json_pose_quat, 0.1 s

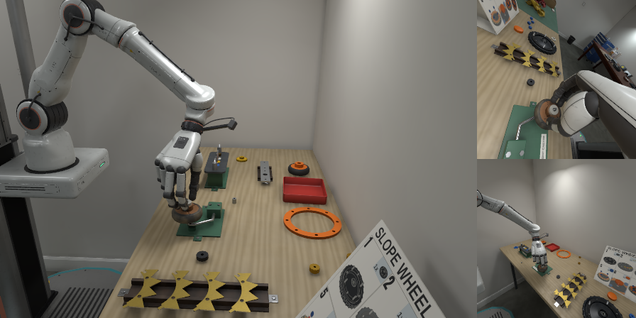R 564 -204 926, 1 0 -100, -37 -93 0, 39, tips 21 36 177, 34 96 178, 9 97 178, -14 57 94, -31 55 85. Base. Camera 744 -1102 1403, -3 93 -36, 100 4 1
{"arm": {"position": [0.564, -0.204, 0.926], "rotation": [0.001, 0.982, -0.190, 0.005], "gripper": 0.039, "thumb": [0.021, 0.036, 0.177], "index": [0.034, 0.096, 0.178], "middle": [0.009, 0.097, 0.178], "ring": [-0.014, 0.057, 0.094], "little": [-0.031, 0.055, 0.085]}, "base": [0.000, 0.000, 0.000]}

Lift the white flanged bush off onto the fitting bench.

{"arm": {"position": [0.563, -0.204, 0.924], "rotation": [0.001, 0.982, -0.190, 0.006], "thumb": [0.021, 0.037, 0.177], "middle": [0.009, 0.096, 0.178], "little": [-0.030, 0.055, 0.085]}}
